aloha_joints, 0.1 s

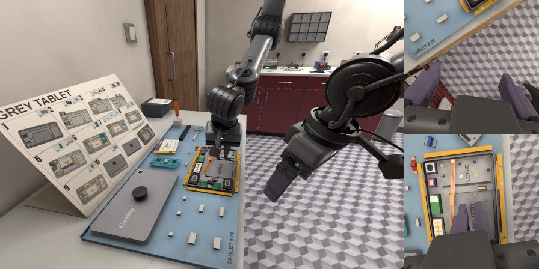R joints 8 0 -72 69 14 -92 149, 233 6 60, -1 -38 -93, -100 5 -1, 13. L joints -57 20 -3 122 -24 -46 -12, 110 214 138, 18 -22 -96, -77 -64 0, 94. Torso joints 727. Base. Camera 254 511 395, 7 -88 -47, -100 -8 -1
[-0.998, 0.341, -0.055, 2.127, -0.413, -0.807, -0.203, 0.99, 0.137, 0.000, -1.252, 1.200, 0.240, -1.612, 2.609, 0.14, 0.727, 0.000, 0.000, 0.000]

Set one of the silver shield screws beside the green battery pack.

[-0.998, 0.341, -0.054, 2.127, -0.413, -0.808, -0.203, 0.99, 0.164, 0.019, -1.323, 1.186, 0.253, -1.717, 2.622, 0.14, 0.727, 0.000, 0.000, 0.000]
